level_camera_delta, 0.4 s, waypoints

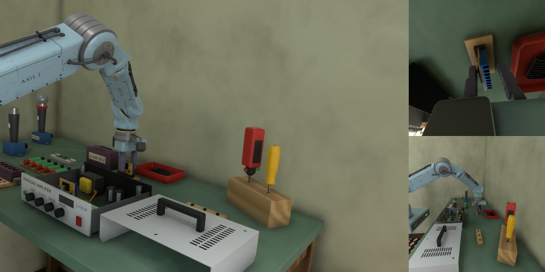R -227 307 1022, 0 100 -1, 57 1 82, 34. Base. Camera 352, 2 18 98, 100 -10 0

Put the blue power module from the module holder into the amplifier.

R502500503500500500468 B500500500
